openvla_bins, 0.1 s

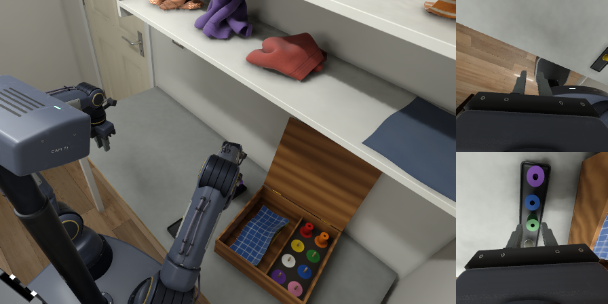R -11 155 1215, -10 70 71, 80 47 -36, 38. L -461 -22 1084, -10 70 70, 87 40 -28, 23. Base. Camera 1835, 10 -70 -70

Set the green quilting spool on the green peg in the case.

128 132 133 128 128 128 89 128 128 128 128 128 128 53 128 128 128
